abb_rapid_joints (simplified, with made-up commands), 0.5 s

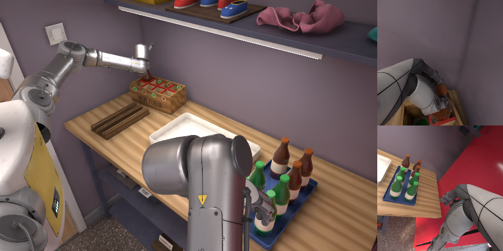R joints 55 78 -15 126 -101 100 -127, 482 -276 1216, 0 0 -100, 100 0 0, 104, tips 9 -10 133, 25 112 135, 7 113 135, -11 113 131. L joints 45 87 -69 69 47 -66 152, 559 899 1030, 46 36 -81, 58 -81 -3, 19, tips 15 -31 134, 26 -65 135, 6 -68 135, -11 -47 60. Torso joints 769. Base. Camera 302 -557 1694, 26 76 -60, 94 -34 -2
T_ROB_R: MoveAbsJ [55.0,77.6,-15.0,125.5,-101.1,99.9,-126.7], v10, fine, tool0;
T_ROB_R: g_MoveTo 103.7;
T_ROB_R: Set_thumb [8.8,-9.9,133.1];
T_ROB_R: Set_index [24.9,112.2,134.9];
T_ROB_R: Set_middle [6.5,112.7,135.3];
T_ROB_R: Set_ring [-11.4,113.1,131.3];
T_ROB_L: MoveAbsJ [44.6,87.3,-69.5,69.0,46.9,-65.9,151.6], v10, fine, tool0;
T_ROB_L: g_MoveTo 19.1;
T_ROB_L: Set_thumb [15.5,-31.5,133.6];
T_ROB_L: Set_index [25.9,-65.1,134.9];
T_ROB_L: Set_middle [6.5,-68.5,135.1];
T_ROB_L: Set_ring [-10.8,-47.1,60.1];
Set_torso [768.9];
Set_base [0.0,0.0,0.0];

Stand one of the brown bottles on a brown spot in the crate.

T_ROB_R: MoveAbsJ [55.2,77.4,-15.1,125.5,-101.2,100.0,-126.6], v10, fine, tool0;
T_ROB_L: MoveAbsJ [44.1,86.4,-69.5,68.1,46.6,-65.4,151.9], v20, fine, tool0;
T_ROB_L: g_MoveTo 23.1;
T_ROB_L: Set_thumb [15.2,-29.2,133.9];
T_ROB_L: Set_index [26.3,-67.3,135.3];
T_ROB_L: Set_middle [6.7,-70.6,135.2];
T_ROB_L: Set_ring [-10.7,-47.2,60.1];
